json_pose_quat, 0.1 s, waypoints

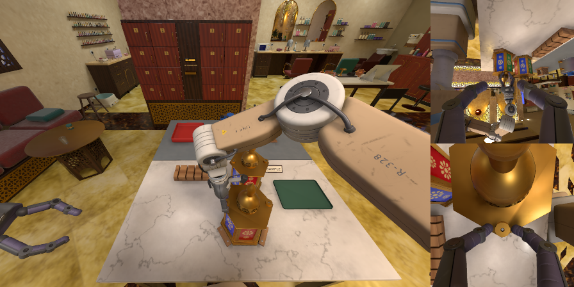R 374 -95 194, -4 -20 -98, -98 19 0, 30, tips 0 -23 146, 0 23 146. L 304 328 320, 9 -82 -57, 99 11 0, 49, tips 0 33 146, 0 -32 147. Base. Camera 101 -10 701, 77 -12 -63, -15 -99 0
{"right": {"position": [0.374, -0.095, 0.194], "rotation": [0.077, 0.634, -0.767, 0.066], "gripper": 0.030, "thumb": [0.000, -0.023, 0.146], "index": [0.000, 0.023, 0.146]}, "left": {"position": [0.304, 0.328, 0.320], "rotation": [0.346, 0.590, 0.661, -0.309], "gripper": 0.049, "thumb": [0.000, 0.033, 0.146], "index": [0.000, -0.032, 0.147]}, "base": [0.000, 0.000, 0.000]}

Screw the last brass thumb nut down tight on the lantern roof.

{"right": {"position": [0.373, -0.094, 0.194], "rotation": [0.077, 0.631, -0.769, 0.068], "gripper": 0.021, "thumb": [0.000, -0.019, 0.146], "index": [0.000, 0.019, 0.146]}, "left": {"position": [0.304, 0.327, 0.320], "rotation": [0.345, 0.592, 0.660, -0.308], "gripper": 0.050, "index": [0.000, -0.033, 0.146]}, "base": [0.000, 0.000, 0.001]}
